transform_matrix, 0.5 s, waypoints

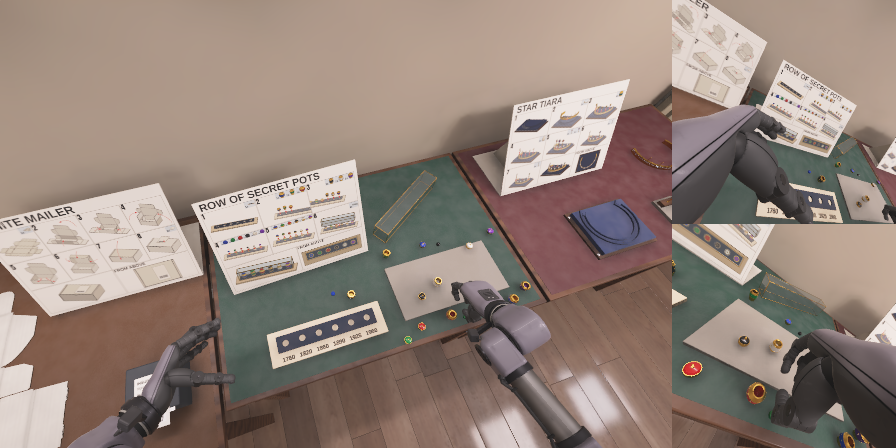R 333 -406 51, 0 0 -100, 99 -13 0, 11, tips 15 28 108, 23 65 109, 5 43 74, -11 40 66, -27 38 59. L 368 171 237, 8 -90 -43, -95 -20 22, 96, tips 15 12 123, 26 -105 124, 5 -106 125, -16 -106 122, -40 -102 103. Base. Head -17 60. Camera 223 -19 877, 47 -15 -87, -30 -96 0
right matrix: 0.129 0.992 -0.004 0.333 0.992 -0.129 0.002 -0.406 0.002 -0.004 -1.000 0.051; gripper: 0.011; thumb: 0.015 0.028 0.108; index: 0.023 0.065 0.109; middle: 0.005 0.043 0.074; ring: -0.011 0.040 0.066; little: -0.027 0.038 0.059
left matrix: 0.287 -0.954 0.085 0.368 -0.394 -0.198 -0.897 0.171 0.873 0.224 -0.433 0.237; gripper: 0.096; thumb: 0.015 0.012 0.123; index: 0.026 -0.105 0.124; middle: 0.005 -0.106 0.125; ring: -0.016 -0.106 0.122; little: -0.040 -0.102 0.103
base: 0.000 0.000 0.000
head: -0.300 1.050

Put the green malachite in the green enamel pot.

right matrix: 0.129 0.992 -0.003 0.352 0.992 -0.129 0.003 -0.436 0.003 -0.004 -1.000 0.068; gripper: 0.010
left matrix: 0.287 -0.954 0.084 0.369 -0.396 -0.199 -0.896 0.170 0.872 0.224 -0.435 0.237
